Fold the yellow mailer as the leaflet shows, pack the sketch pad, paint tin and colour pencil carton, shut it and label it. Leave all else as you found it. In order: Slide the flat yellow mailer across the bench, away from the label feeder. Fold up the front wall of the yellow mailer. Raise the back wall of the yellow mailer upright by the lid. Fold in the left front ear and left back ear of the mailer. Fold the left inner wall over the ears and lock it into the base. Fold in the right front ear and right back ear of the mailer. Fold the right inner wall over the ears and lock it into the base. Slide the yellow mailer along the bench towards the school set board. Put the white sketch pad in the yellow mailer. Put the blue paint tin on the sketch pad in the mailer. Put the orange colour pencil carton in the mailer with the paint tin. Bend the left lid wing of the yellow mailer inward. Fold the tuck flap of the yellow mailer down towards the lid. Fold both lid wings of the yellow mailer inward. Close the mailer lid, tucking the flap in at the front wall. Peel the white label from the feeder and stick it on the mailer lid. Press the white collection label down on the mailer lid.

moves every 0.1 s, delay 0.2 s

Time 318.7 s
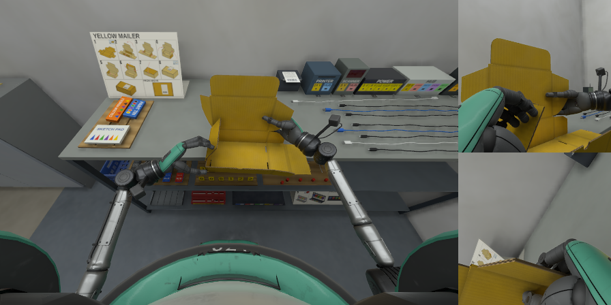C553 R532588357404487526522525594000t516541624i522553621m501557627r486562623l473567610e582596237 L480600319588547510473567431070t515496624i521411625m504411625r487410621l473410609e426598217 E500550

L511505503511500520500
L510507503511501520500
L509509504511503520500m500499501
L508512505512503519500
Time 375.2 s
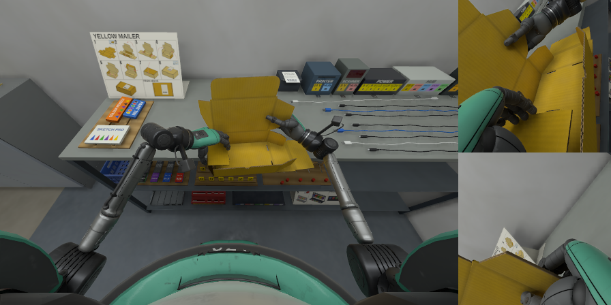C553 R535589359402482506505507600000t518539623i521551624m505553624r487553621l474555609e576596248 L487606329517598511420520444079t515501624i521406626m504406625r488405622l473405607e417595247 E500550

hold
hold
hold
L500500500500501500500t500498501m500501501
R498509499t498524489i503487494 L501499499501504499500i500505500m500506500r500506500l500505502
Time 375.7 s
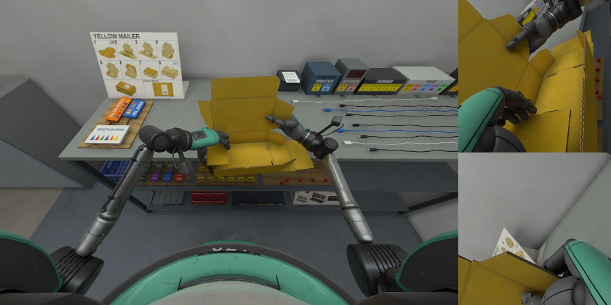C553 R535589359402482506505507600000t518539623i517551624m505553624r488553621l474554609e576596248 L487606329519597513420523445080t515501624i521406626m504406625r488405622l473405607e416596246 E500550

R498510499 L500498499501507497500t500499500i500511500m500512500r500512500l500511502
L500498498502509496500t500501500i500511500m500512500r500512500l500511502
Rt496524489i497485493 L500498499502509495500i500511500m500512500r500512500l500511500
L499499499502508495500i500511500m500512500r500512500l499511500
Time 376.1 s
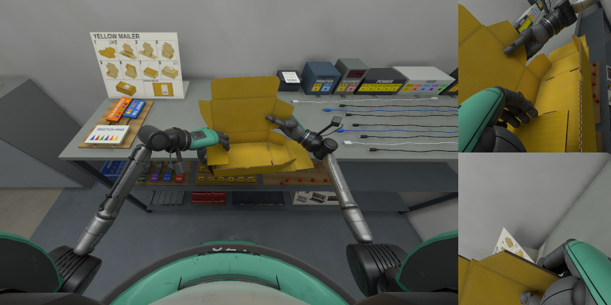C553 R535589359402482506505507600000t520539623i524551624m505552623r488553621l474554609e576596248 L487605328522597513417526450071t514501624i521414626m504415625r488414622l473414609e415595246 E500550

L499499499502508496500t501500500i500512500m500512500r500512500l499511500
Rt495524489i503487494 L499499499502508497500t501500500i500513500m500512500r500512500l500512500
L499499500501508497500t501499500i500506500m500505500r500505500l500505500
Ri501486493 L498500500500508498500t501485501i500505499m500502499r500502500
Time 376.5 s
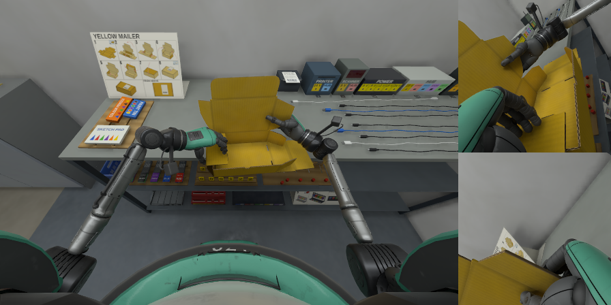C553 R535589359402482506505506600000t519539623i517551624m505552623r488553621l474554609e576596248 L487605327529595513413532462059t515502624i521428626m504429626r488429622l472427609e413594246 E500550

Rt494524489i497484492m500496498 L498500499500509498500t501471499i500509496m500505497r500503500l500502500
L499500500501509498500t501464496i500514495m500507497
L499499501501508497500i500510497
Ri500485493l499497499 L499499500501507497500t501476493i499515497m500513498r500506500l500506500
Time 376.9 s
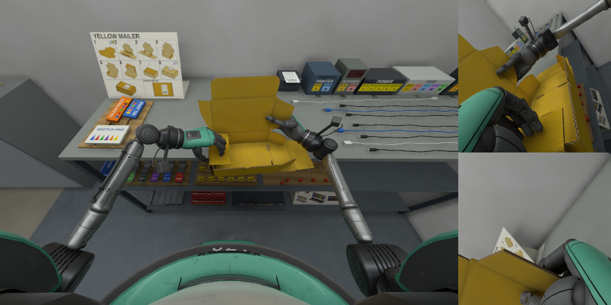C553 R535589359402482506505507600000t519539623i520551624m505553623r488553621l474554609e576596248 L487605327534593510411536473032t516484625i521439623m504435624r488434622l472432609e412593248 E500550

L499498501501505497500t501481494i499512498m500512499r500511500l500511500
L500499501500503498500t500488497i500509499m500509500r500513500l500513500
Rt494523489i503486494m500495498 Lt499492498i500506500m500506500r500512500l500511500
Lt499496499i500504500m500504500
